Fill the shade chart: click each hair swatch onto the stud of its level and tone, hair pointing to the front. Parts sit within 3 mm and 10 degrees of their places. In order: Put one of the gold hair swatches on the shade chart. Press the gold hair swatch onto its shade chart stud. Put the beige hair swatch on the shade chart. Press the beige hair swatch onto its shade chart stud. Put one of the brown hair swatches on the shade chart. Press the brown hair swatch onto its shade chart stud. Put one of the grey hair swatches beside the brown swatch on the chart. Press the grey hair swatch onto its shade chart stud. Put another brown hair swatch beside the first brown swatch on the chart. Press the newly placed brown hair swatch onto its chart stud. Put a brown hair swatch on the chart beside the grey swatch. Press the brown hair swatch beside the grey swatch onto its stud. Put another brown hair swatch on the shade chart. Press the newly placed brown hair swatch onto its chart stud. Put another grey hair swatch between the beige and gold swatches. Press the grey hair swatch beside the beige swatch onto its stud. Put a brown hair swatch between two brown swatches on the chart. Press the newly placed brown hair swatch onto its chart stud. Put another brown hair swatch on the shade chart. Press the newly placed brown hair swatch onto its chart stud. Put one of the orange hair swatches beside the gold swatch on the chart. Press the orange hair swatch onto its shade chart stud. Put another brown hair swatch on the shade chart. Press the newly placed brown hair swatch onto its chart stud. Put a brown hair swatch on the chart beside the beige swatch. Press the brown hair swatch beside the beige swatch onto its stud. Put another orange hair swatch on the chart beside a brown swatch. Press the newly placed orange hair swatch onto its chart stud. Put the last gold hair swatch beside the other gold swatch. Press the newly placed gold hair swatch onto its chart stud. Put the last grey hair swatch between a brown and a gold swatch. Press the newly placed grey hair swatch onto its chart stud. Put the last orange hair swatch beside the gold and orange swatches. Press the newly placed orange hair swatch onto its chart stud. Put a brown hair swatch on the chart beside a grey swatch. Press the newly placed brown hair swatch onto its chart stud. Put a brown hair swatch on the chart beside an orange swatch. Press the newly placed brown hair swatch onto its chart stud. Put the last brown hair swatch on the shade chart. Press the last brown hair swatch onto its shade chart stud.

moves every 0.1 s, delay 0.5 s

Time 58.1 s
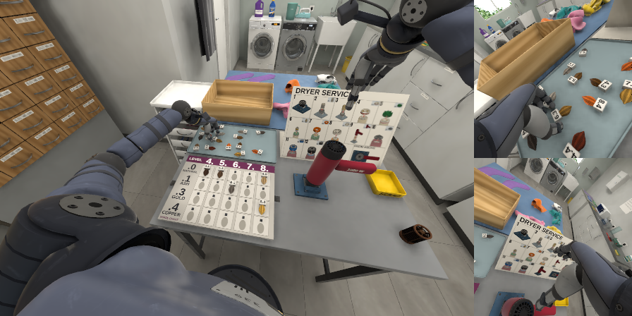C549 R580552354500600500546500589096t515488623i521606624m504606625r487607622l472604602e610538271 L475631402518598489449500414019t515477625i515429626m507457574r490460566l479461559e410590321 E527549

L500498500t500498499i500503499
L500494499t501494498i501507498m500500499r500500499l500500499
L500488498t501489497i502511497m500500497r500500497l500500497
L502482493500503500500t501487496i502512496
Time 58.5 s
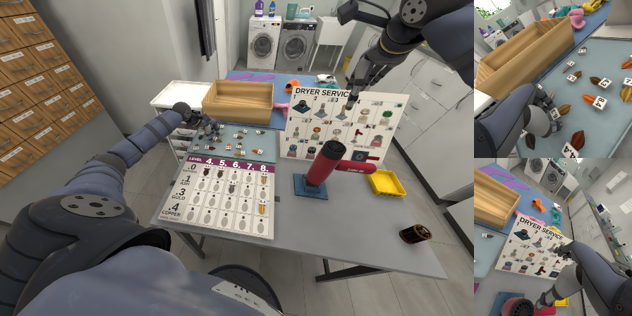C549 R580552354500600500546500589096t515488623i521606624m504606625r487607622l472604602e610538271 L475632402518598489449500414012t515472625i515433626m507457574r490460566l479461559e410591320 E527549

L504479485500507500500i502511497m500500497r500500497l501500497
L507482472500513500500i501512497m500500497r500500497l501499498
L511489459500519500500m500500497l501499498e483490491
L514494449500523500500m500500497r500500497l500500498e482490489
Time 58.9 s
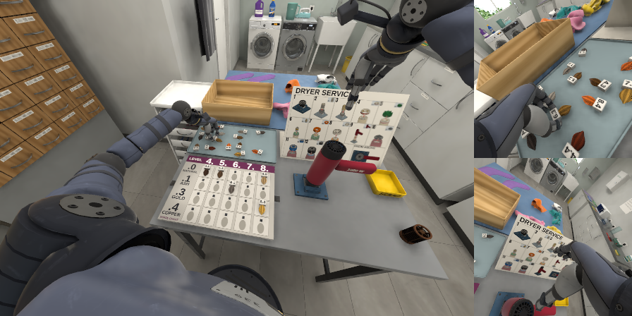C549 R580552354500600500546500589096t515488623i521606624m504606625r487607622l472604602e610538271 L475631402518598489449500414010t515471625i515435626m507457574r490460566l479461559e410590320 E527549

L516498442500526500500i502512496m500500497r500500497l500500498
L517500439499528500500
L517500438499529500500m500500497r500499497l500499498
L517500438499528499500
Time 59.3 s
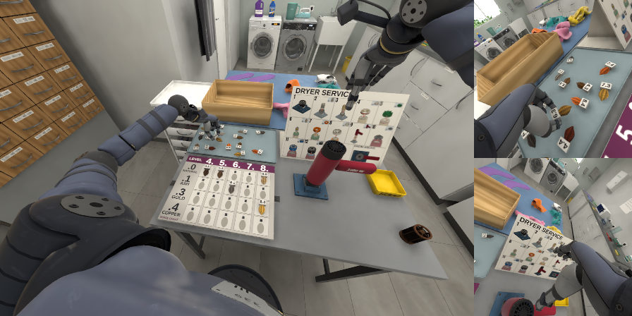C549 R580552354500600500546500589096t515488623i521606624m504606625r487607622l472604602e610538271 L478623392516598487437500422009t515470624i515436626m507457570r490460562l479460555e406587319 E527549

L517500438499528499500
L517500438499528500500t502488497m500499498r499499499l500499499
L517501439499528500500
L515502445500525500500
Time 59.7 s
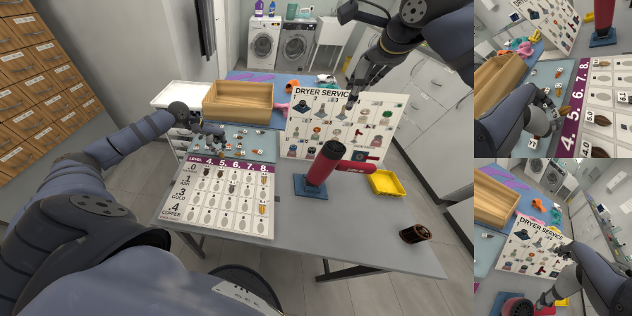C549 R580552354500600500546500589096t515488623i521606624m504606625r487607622l472604602e610538271 L484622370510598483415500448009t515470624i515436625m507456567r491460559l479460553e399583315 E527549

L513504453500521500500r500499499
L510508466499516500500
L506511479499510499500
L503511491
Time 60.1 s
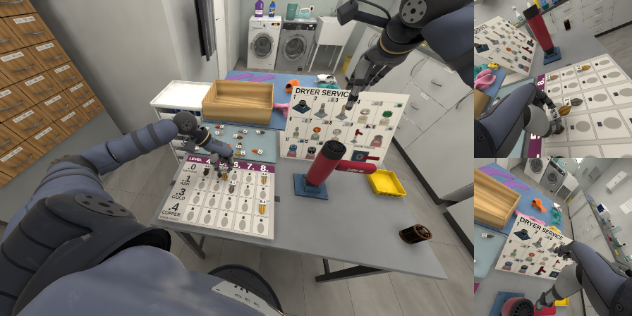C549 R580552354500600500546500589096t515488623i521606624m504606625r487607622l472604602e610538271 L491622343502598480401500488009t515470624i515436625m507456564r490459557l479459552e398584313 E527549

L501509497499501500500
L500505499
hold
hold
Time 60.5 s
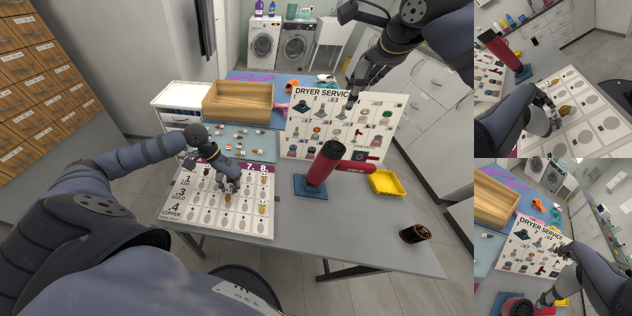C549 R580552354500600500546500589096t515488623i521606624m504606625r487607622l472604602e610538271 L496624323496598480402500520009t515470624i515436625m507455563r490458556l478459551e401589314 E527549

hold
L500503501499502500500
L500506501499503500500
L500507500
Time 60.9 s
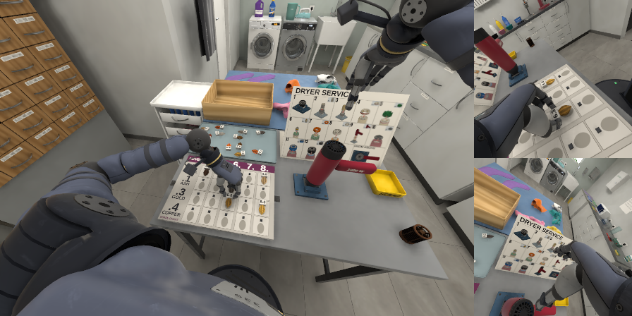C549 R580552354500600500546500589096t515488623i521606624m504606625r487607622l472604602e610538271 L497628320495598480403500524009t515470624i515436625m507455563r490458556l478459551e402591313 E527549

L500506499t501491498i501509498r500499500
L500504499t500497499i500503499r500499500
L500503500t500501500i500499500r500501500
Lt500502500i500498500r500501500
Lt500503500i500497500
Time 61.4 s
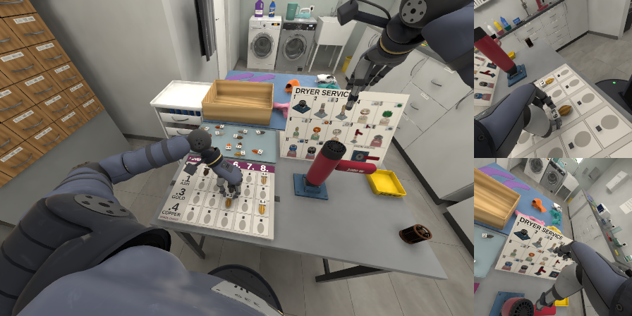C549 R580552354500600500546500589096t515488623i521606624m504606625r487607622l472604602e610538271 L497629320495598479403500526009t515470624i515436625m507455563r490458556l478459551e403592313 E527549

L500500500t500504500i500496500
L500498500t499506500i500496500m500501505r500500503l500501501
L500493500t499506500m500500506r500501504l500502505
L500488500t500503500m499499507r500501507l500501504
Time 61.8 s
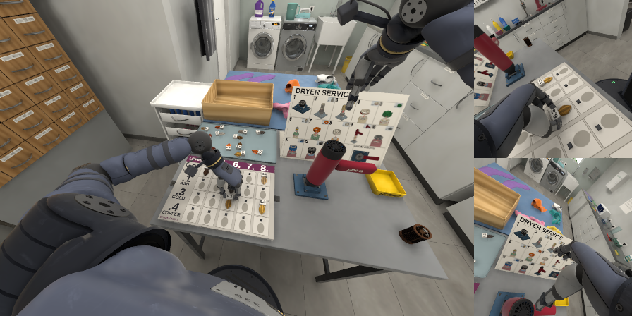C549 R580552354500600500546500589096t515488623i521606624m504606625r487607622l472604602e610538271 L497631320495598479403501526011t515471624i515435625m507455563r490457556l478459551e403592313 E527549

L501487499501499499500t500501500m499500506r500501506l500501503
L503489498503498498500t500499500m500501505l500500502
L507494497508496495500
L511498496513494493500m500500502r500500502l501500502
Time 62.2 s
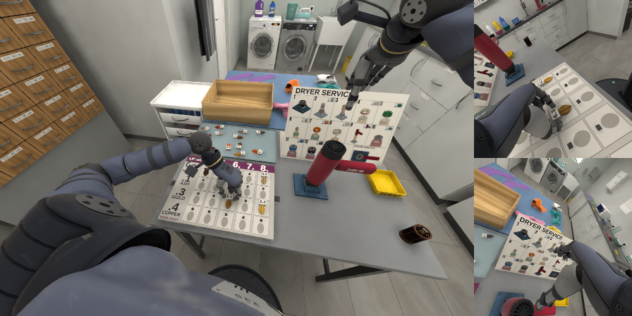C549 R580552354500600500546500589096t515488623i521606624m504606625r487607622l472604602e610538271 L496631320495598479403500526016t515475624i515431625m507456564r490458557l478459551e403592313 E527549

L511501495512494494500
L508503496509496495500l500500502
L504506499505498497500l500500502
L501508500502499499500
